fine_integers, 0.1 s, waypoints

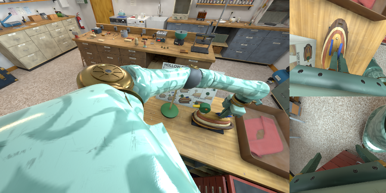R 16 -340 734, -37 -26 -89, 9 94 -31, 110. L 593 185 986, -1 0 -100, -65 -76 0, 5. Base. Head 69 48. Camera 62 73 1482, 24 62 -75, 93 -36 0
1590,-34043,73441,-2127,-27394,4183,11000,59307,18531,98634,-29502,10791,109,482,0,0,0,12070,8455

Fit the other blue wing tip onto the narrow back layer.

1567,-34043,73414,-2141,-27461,4143,11000,59307,18531,98234,-29502,10788,109,0,-34,-11,0,11956,8472
